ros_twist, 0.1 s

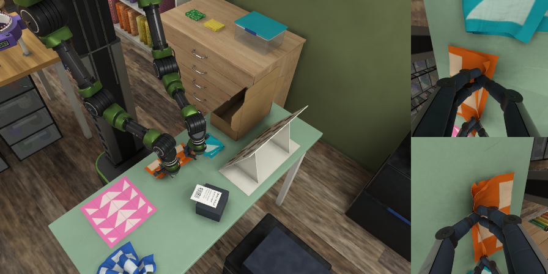R 535 -95 34, -42 7 -91, -91 0 42, 0, tips 0 -6 147, 12 4 147, -12 5 147. L 535 44 35, -42 -7 -91, 91 -1 -42, 0, tips 0 5 146, 12 -6 148, -12 -1 146. Base. Camera 1192 -524 1204, -45 46 -77, 70 71 2

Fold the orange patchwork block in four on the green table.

right_twist: {linear: {x: 0.006, y: 0.002, z: -0.002}, angular: {x: 0.00, y: 0.00, z: 0.00}}
right_gripper: {position: 0.000}
right_thumb: {thumb_x: 0.000, thumb_y: 0.000, thumb_z: 0.000}
right_index: {index_x: 0.000, index_y: 0.000, index_z: 0.000}
right_middle: {middle_x: 0.000, middle_y: 0.000, middle_z: 0.000}
left_twist: {linear: {x: 0.000, y: -0.003, z: -0.007}, angular: {x: 0.00, y: 0.00, z: 0.00}}
left_gripper: {position: 0.000}
left_thumb: {thumb_x: 0.000, thumb_y: 0.000, thumb_z: 0.000}
left_index: {index_x: 0.000, index_y: 0.000, index_z: 0.000}
left_middle: {middle_x: 0.000, middle_y: 0.000, middle_z: 0.000}
cmd_vel: {linear: {x: 0.000, y: 0.000}, angular: {z: 0.00}}
